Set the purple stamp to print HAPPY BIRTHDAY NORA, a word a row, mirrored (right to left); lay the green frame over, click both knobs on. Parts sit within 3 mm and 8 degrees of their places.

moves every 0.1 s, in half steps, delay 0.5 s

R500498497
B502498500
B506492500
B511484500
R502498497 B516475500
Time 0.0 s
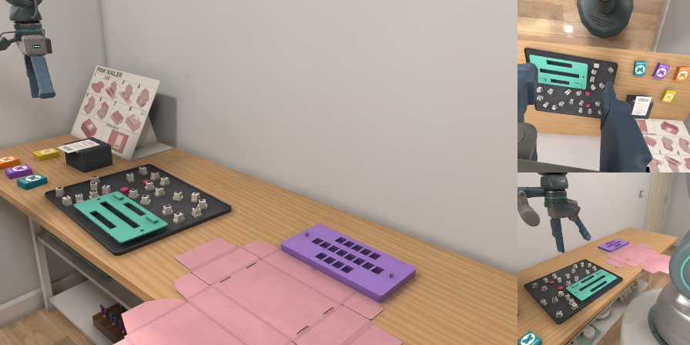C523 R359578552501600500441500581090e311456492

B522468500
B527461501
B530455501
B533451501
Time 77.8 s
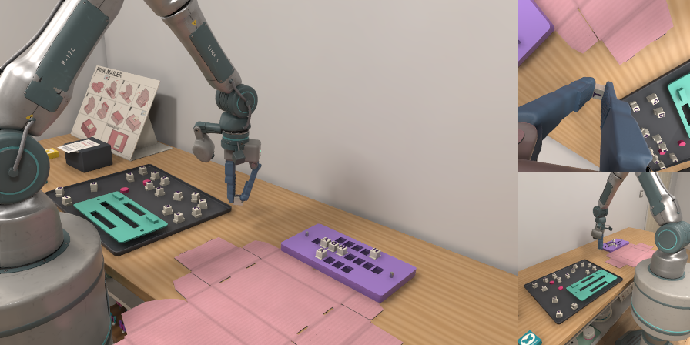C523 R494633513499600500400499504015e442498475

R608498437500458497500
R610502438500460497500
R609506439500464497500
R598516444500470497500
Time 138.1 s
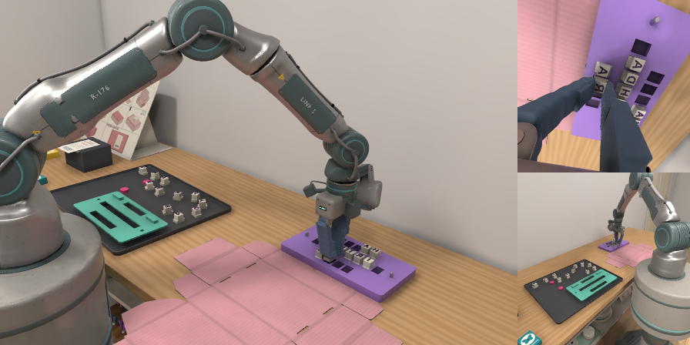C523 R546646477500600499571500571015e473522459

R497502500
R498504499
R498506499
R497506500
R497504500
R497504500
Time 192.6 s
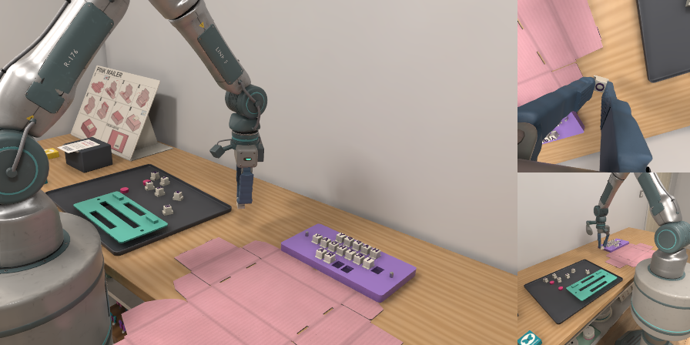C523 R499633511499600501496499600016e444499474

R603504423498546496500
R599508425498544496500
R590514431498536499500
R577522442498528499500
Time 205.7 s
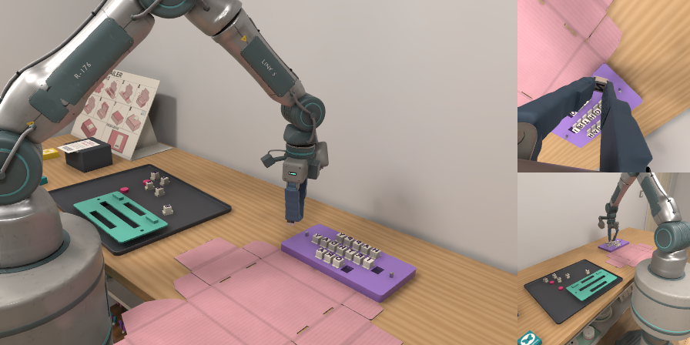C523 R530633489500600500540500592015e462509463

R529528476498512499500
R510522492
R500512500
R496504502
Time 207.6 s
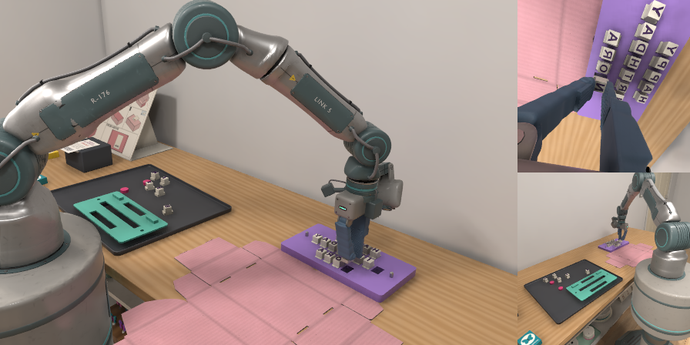C523 R555642469500600499571501571015e476524455

R497516500
R496512499
R497510500
R498508499
R497510500
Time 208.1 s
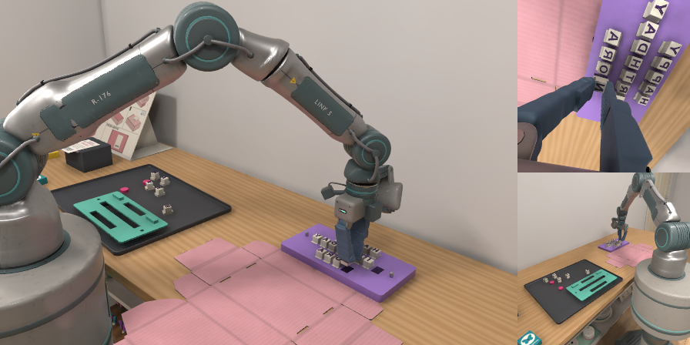C523 R555645468500600499571501571015e477527455

hold
hold
R497498500498500499510
R497498500498500499506
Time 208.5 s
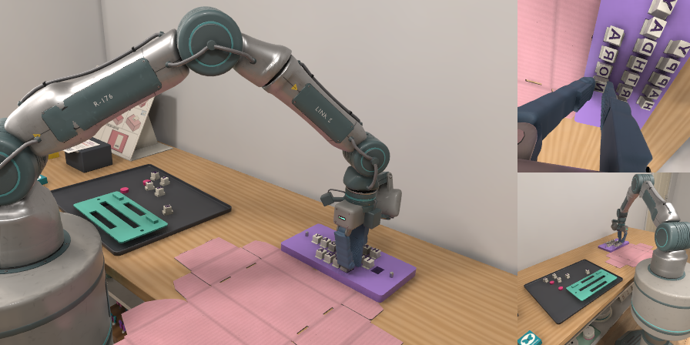C523 R555648468500600499571501571015e478528455

hold
hold
R497496500
hold
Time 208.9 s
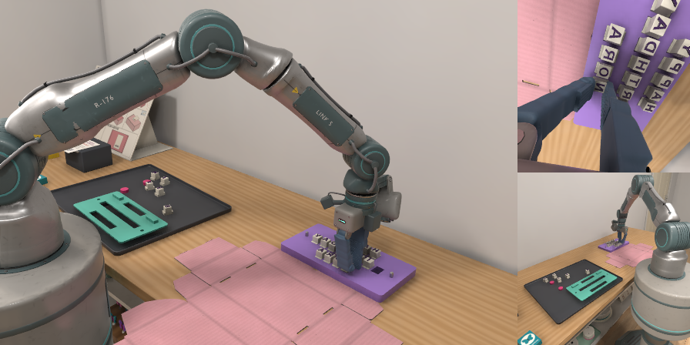C523 R555649468500600499571501571016e478528455

hold
hold
hold
R499494502
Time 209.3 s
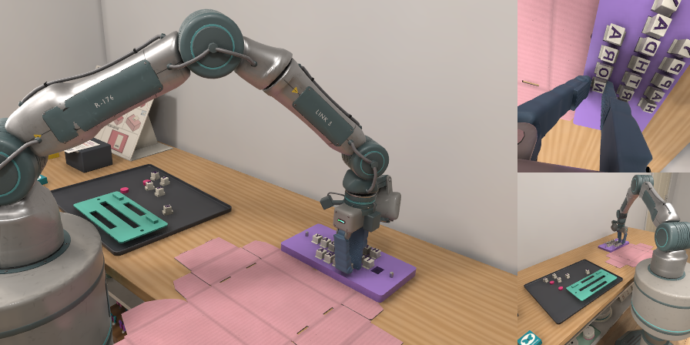C523 R555649468500600498571501571022e478528455

R499490502
R499480502
R493468503500500500504
R476456513500502500500
R456452528500504500500
R426458546500504500500
R401472560500506500500
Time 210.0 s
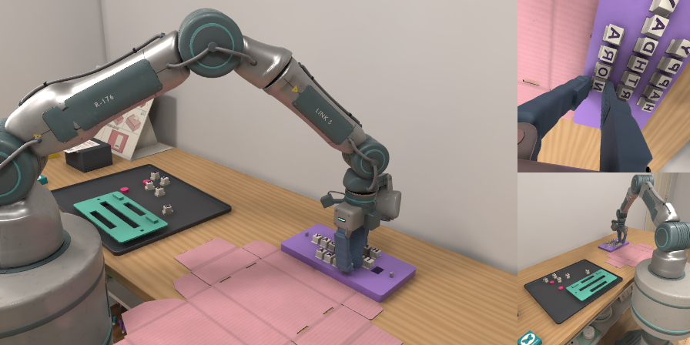C523 R555647469500600498571501571022e478528455

R391484568500508500500
R390490569502508501500
R388496568502508501500
R388498568500508503500
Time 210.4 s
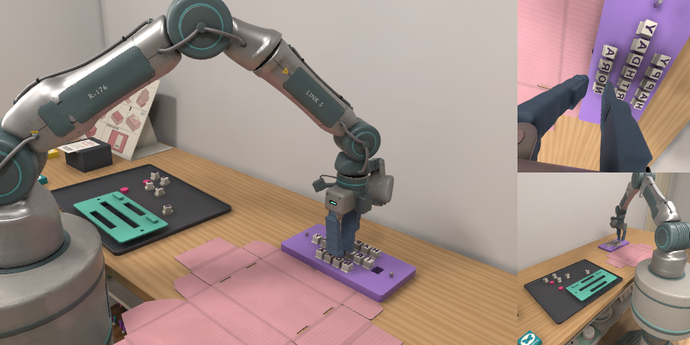C523 R546639474501600499572501569026e471517458

R388498568500510503500
R391498568502510501500
R391496568502510501500
R390498569500510503500
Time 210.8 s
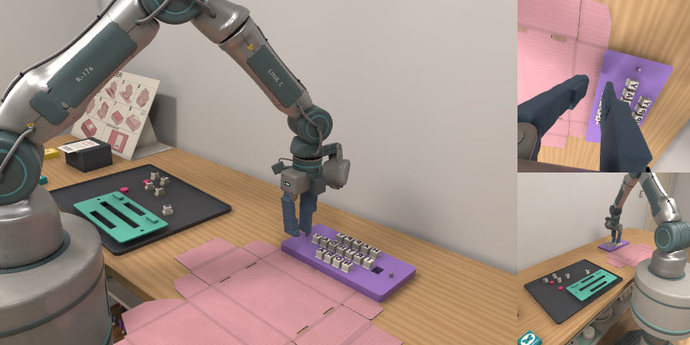C523 R523637489501600499576500565026e458506465

R390498569500510503500
R391498568502510501500
R391498568502510501500
R391500568502508501500
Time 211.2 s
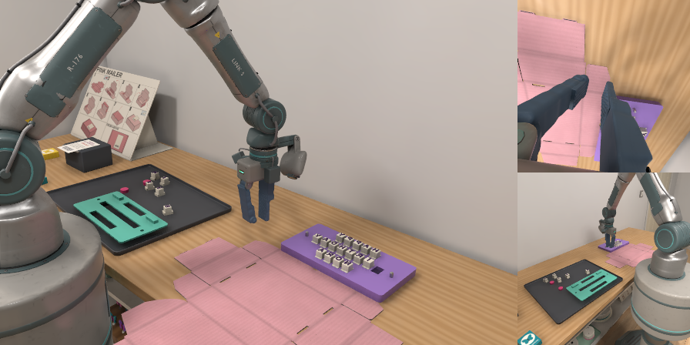C523 R499637504501600499581500559026e446499472

R391502568500508503500
R394506567500508503500
R402516563502506501500
R416524553502504501500
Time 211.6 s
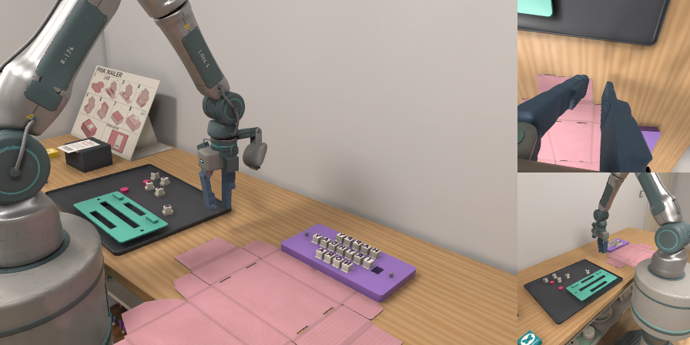C523 R476637519501600500585499553026e434495480

R443528536
R468530521502502501500
R487524508
R496514502
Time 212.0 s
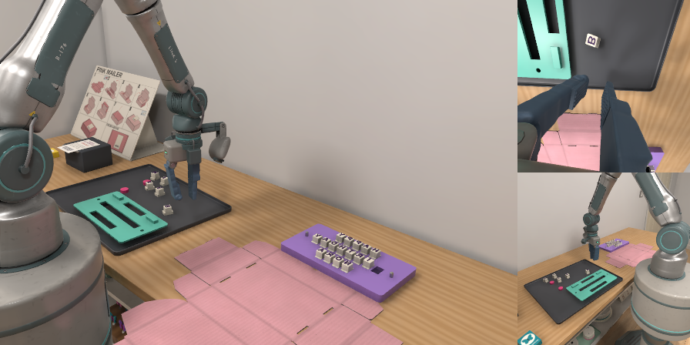C523 R453639533501600499588500548026e423495489

hold
R501500498
hold
hold
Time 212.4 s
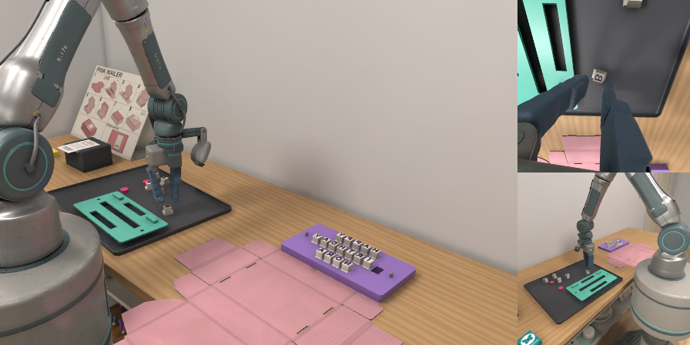C523 R444645539501600500588500547026e421499495

hold
hold
hold
R502498497
hold
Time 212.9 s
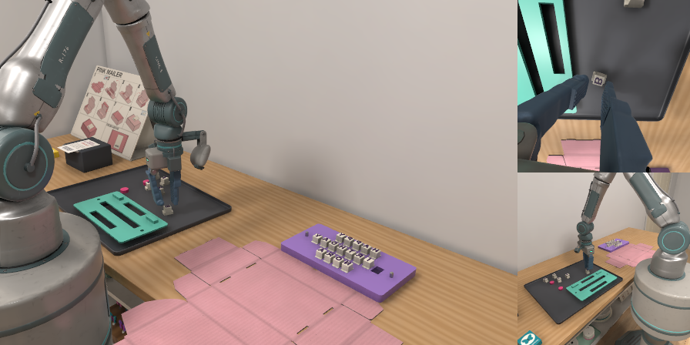C523 R445646539500600500588500547026e421499496

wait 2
R498508499
R497516500
R498518499
R500514497
R500510497
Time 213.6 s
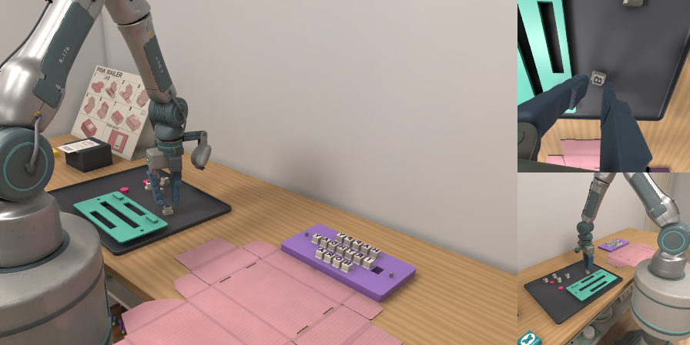C523 R445646538500600500588500547026e422499496

R500506497
R500502497
R500500497
R500500497500502500474
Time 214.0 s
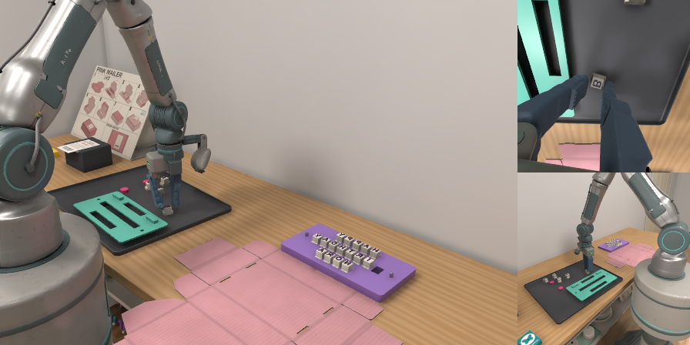C523 R445650539500600500588500547026e423502499

hold
R498496499500500500500
R498496499
hold
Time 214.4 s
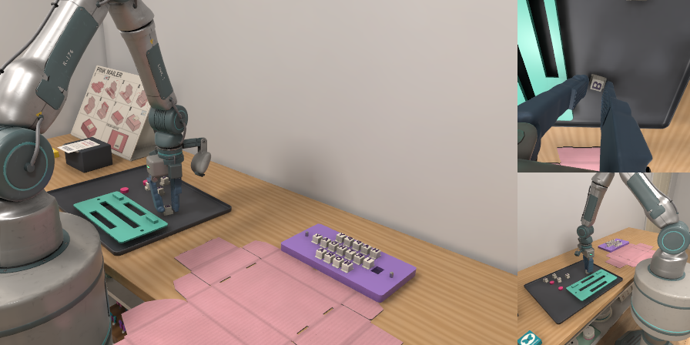C523 R445651539500600500588500547026e423503499

hold
hold
hold
R500482497
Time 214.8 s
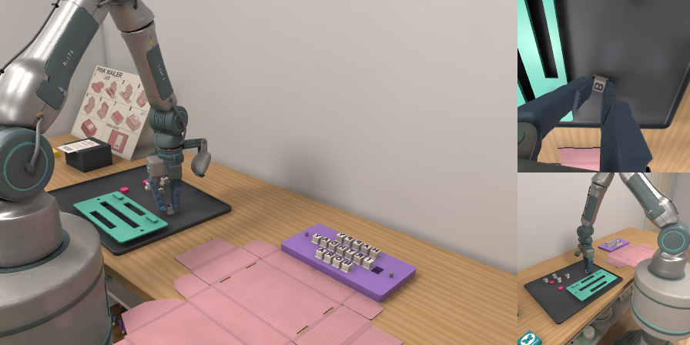C523 R445651539500600500589500546016e423503499

R501464496
R509440491
R523428484500498500500
R557432467499496502500
R590448448499494502500
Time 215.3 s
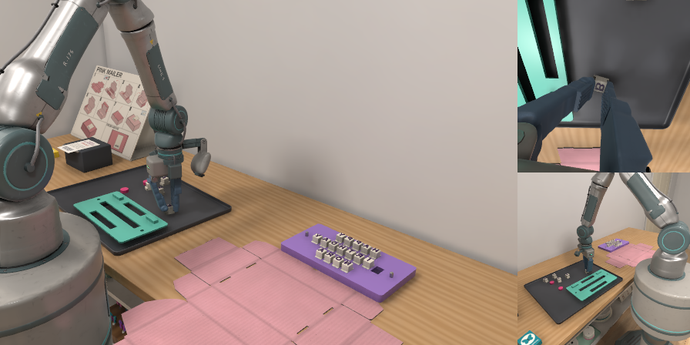C523 R445650539500600500589500547016e423502499

R611468436500494500500
R614482431498494499500
R616490432500492497500
R616496432500492497500
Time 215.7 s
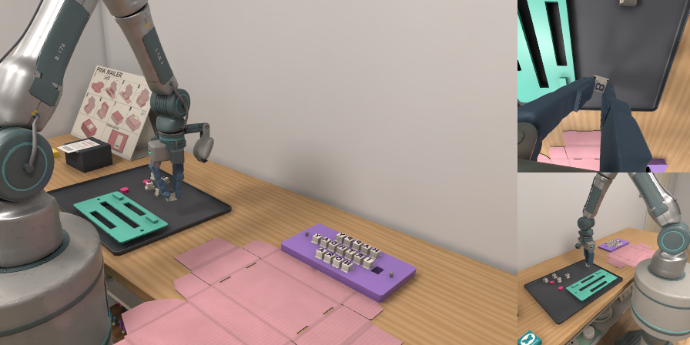C523 R451637535500600500588500548016e422495489

R616500432498492499500
R616500432498490499500
R618500434500490497500
R616500435500490497500
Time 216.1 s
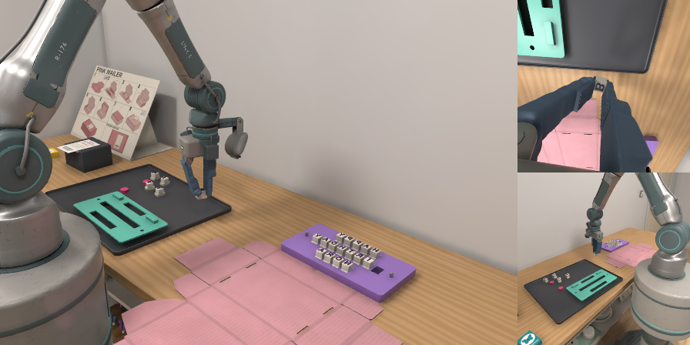C523 R475632522499600500585501552016e432494479

R615500434500490497500
R616500432498492496500
R618500434498492496500
R616500435498490499500
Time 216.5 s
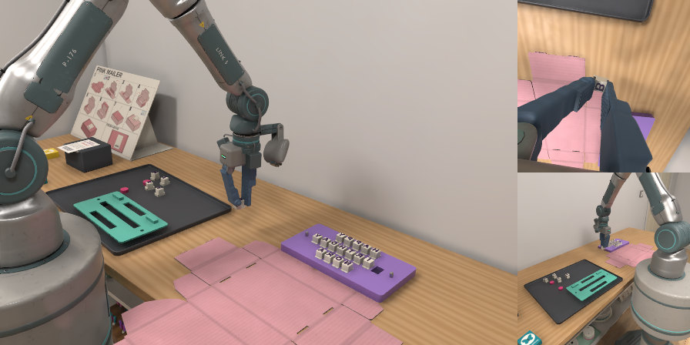C523 R501632507499600500582501558016e445499473

R616500435498490499500
R616500435500492497500
R616504435500494497500
R614508436500494497500
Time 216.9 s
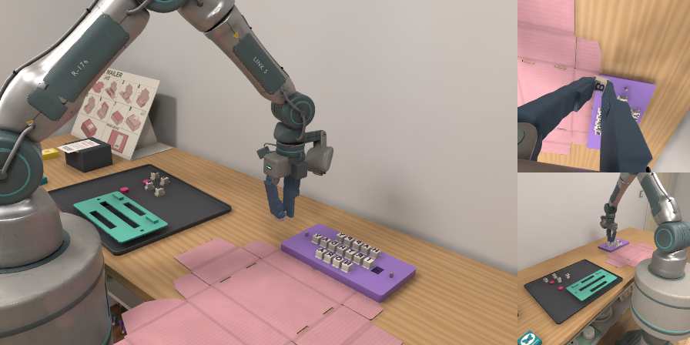C523 R526632493500600499578501563016e458506466

R601516444500494497500
R585522452500496497500
R559528468500496497500
R533532484
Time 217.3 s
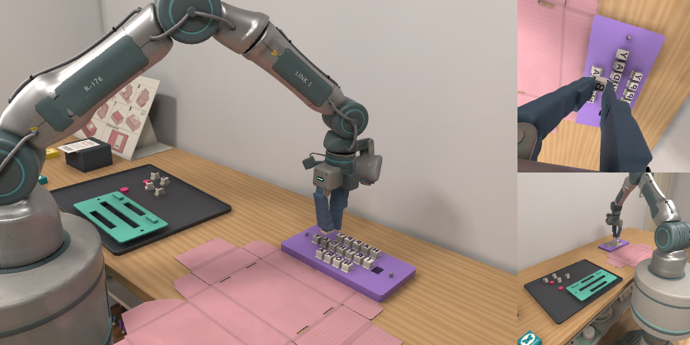C523 R551633479499600499574501568016e472520459

R512524494
R501514498
hold
R496500502
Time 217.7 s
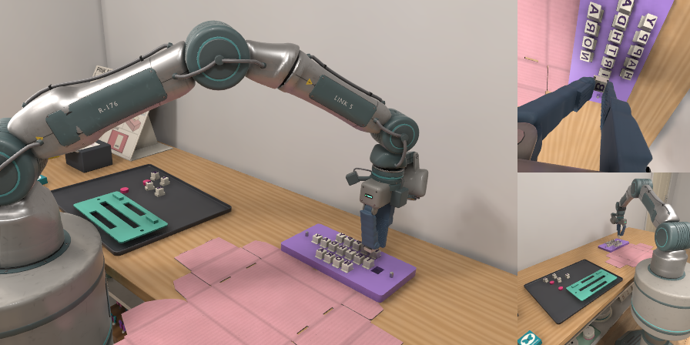C523 R570637468499600499571501570016e483537454

hold
R499498502
hold
hold
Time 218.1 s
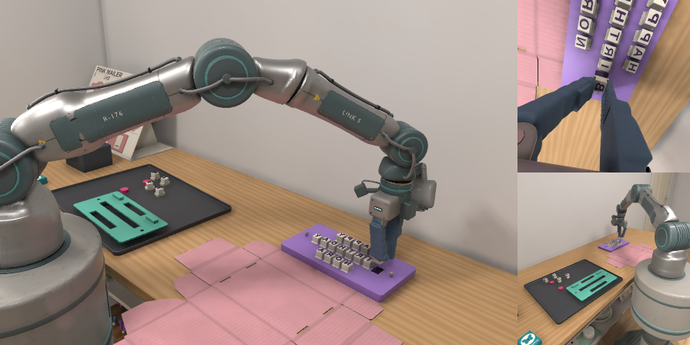C523 R572642467500600499571501570016e484540454

hold
hold
hold
R493496503
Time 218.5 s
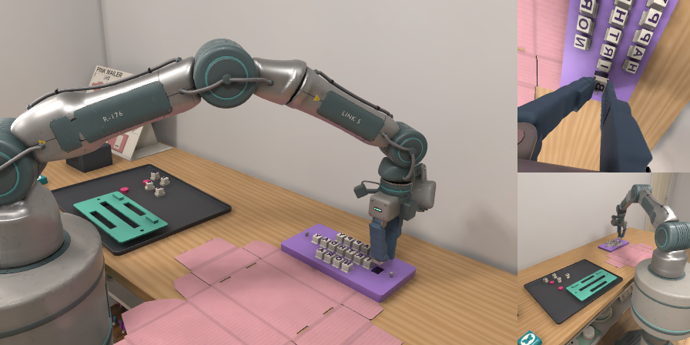C523 R572642467500600499571501571016e484541454

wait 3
R497508500
R498520499
R497524498
R496518499
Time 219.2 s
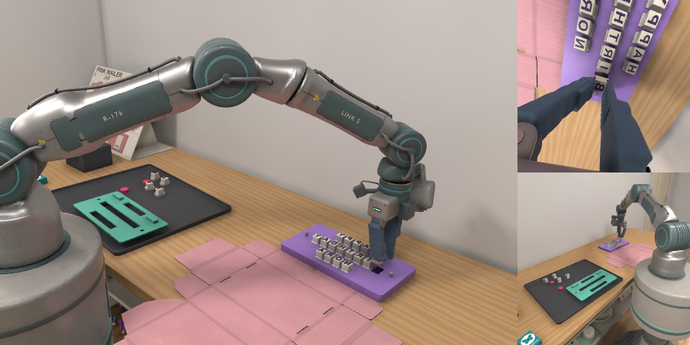C523 R571642468500600499571500571016e484540454

R496512502
R497510500
R497508500
R497508500
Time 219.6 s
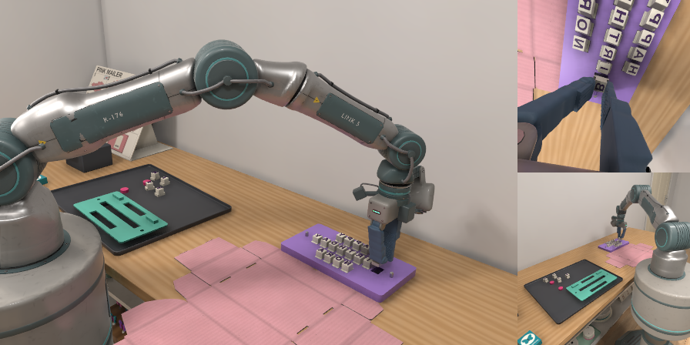C523 R572645467500600499571501571016e485542454

R497502500
hold
hold
R497498500500500500510
